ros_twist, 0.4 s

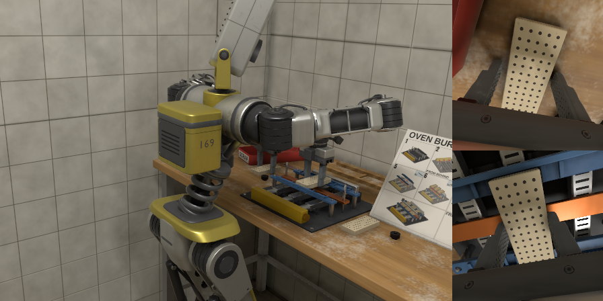R 389 -65 69, 0 0 -100, 0 -100 0, 49. L 455 239 9, 0 0 -100, -1 -100 0, 64. Base. Camera -728 -1010 602, 59 75 -29, 79 -61 3

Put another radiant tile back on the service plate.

right_twist: {linear: {x: 0.000, y: 0.000, z: -0.001}, angular: {x: 0.00, y: 0.00, z: 0.00}}
right_gripper: {position: 0.065}
left_twist: {linear: {x: 0.000, y: 0.000, z: 0.000}, angular: {x: 0.00, y: 0.00, z: 0.00}}
left_gripper: {position: 0.039}
cmd_vel: {linear: {x: 0.000, y: 0.000}, angular: {z: 0.000}}
